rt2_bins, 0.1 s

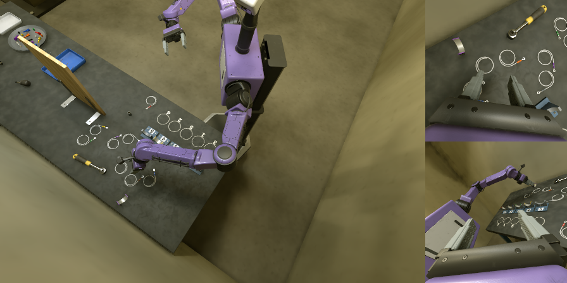R 374 -89 310, -13 99 -11, 90 7 -42, 94. L 579 485 120, 48 10 -87, 21 -98 1, 54. Base. Camera 275 757 1132, -9 -37 -93, -100 3 8

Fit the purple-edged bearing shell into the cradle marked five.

0 128 128 128 128 128 128 0 129 142 127 128 128 142 107 128 128 128
